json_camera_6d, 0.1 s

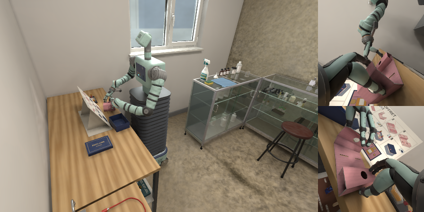R -530 -46 1643, -18 92 34, -52 20 -83, 54, tips 13 6 105, 18 72 105, 3 72 105. L -467 -16 1542, -46 52 72, 33 85 -40, 75, tips 12 6 105, 17 -80 107, 4 -84 105. Base. Camera 864, 5 -86 -51
{"right": {"position": [-0.530, -0.046, 1.643], "rotation": [0.834, 0.322, -0.447, -0.522, 0.201, -0.829], "gripper": 0.054, "thumb": [0.013, 0.006, 0.105], "index": [0.018, 0.072, 0.105], "middle": [0.003, 0.072, 0.105]}, "left": {"position": [-0.467, -0.016, 1.542], "rotation": [0.821, -0.053, 0.569, 0.333, 0.853, -0.401], "gripper": 0.075, "thumb": [0.012, 0.006, 0.105], "index": [0.017, -0.080, 0.107], "middle": [0.004, -0.084, 0.105]}, "base": [0.000, 0.000, 0.000]}

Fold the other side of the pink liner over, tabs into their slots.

{"right": {"position": [-0.530, -0.041, 1.646], "rotation": [0.836, 0.317, -0.448, -0.524, 0.219, -0.823], "gripper": 0.054, "thumb": [0.013, 0.006, 0.104], "index": [0.018, 0.073, 0.105], "middle": [0.005, 0.073, 0.108]}, "left": {"position": [-0.467, -0.014, 1.539], "rotation": [0.821, -0.054, 0.569, 0.333, 0.854, -0.400], "gripper": 0.072, "thumb": [0.013, 0.002, 0.104], "index": [0.017, -0.083, 0.106], "middle": [0.004, -0.084, 0.105]}, "base": [0.000, 0.000, 0.000]}
